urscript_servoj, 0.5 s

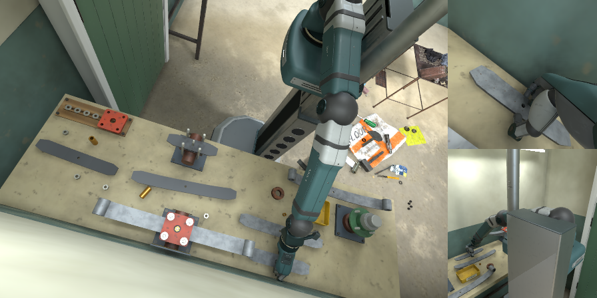R joints -99 95 39 8 12, -81 719 -4, -12 0 -99, 0 100 0, 26, tips 16 18 106, 17 74 107, 6 44 74. Torso joints 825. Base. Camera 316 740 866, -9 -41 -91, -95 -25 21
servoj([-1.7347, 1.6635, 0.6783, 0.1452, 0.2048])
rq_move(186)
set_thumb([0.016, 0.018, 0.106])
set_index([0.017, 0.074, 0.107])
set_middle([0.006, 0.044, 0.074])
set_torso([0.825])
set_base([0.000, 0.000, 0.0000])

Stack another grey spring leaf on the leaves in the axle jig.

servoj([-1.7340, 1.6886, 0.6464, 0.1563, 0.2044])
rq_move(229)
set_thumb([0.019, 0.041, 0.100])
set_index([0.020, 0.053, 0.098])
set_middle([0.006, 0.044, 0.068])
set_torso([0.824])
set_base([0.000, 0.000, -0.0001])
